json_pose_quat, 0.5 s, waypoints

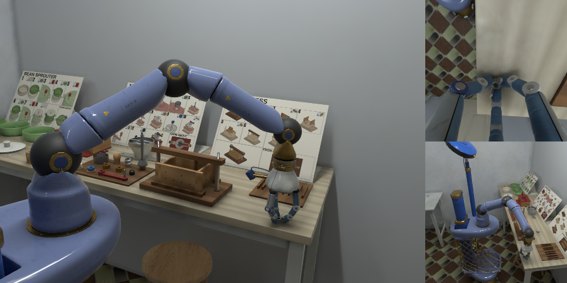R 463 -408 867, 0 -1 -100, 96 -28 0, 13, tips 0 -15 147, 12 8 146, -12 8 147. Base. Camera -423 -722 1363, 81 50 -29, 53 -84 4
{"arm": {"position": [0.463, -0.408, 0.867], "rotation": [0.003, 0.799, 0.602, -0.001], "gripper": 0.013, "thumb": [0.000, -0.015, 0.147], "index": [0.012, 0.008, 0.146], "middle": [-0.012, 0.008, 0.147]}, "base": [0.000, 0.000, 0.000]}

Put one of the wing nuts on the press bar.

{"arm": {"position": [0.472, -0.366, 0.957], "rotation": [0.004, 0.726, 0.688, 0.002], "gripper": 0.000, "thumb": [0.000, -0.006, 0.143], "index": [0.003, 0.002, 0.142], "middle": [-0.003, 0.000, 0.141]}}
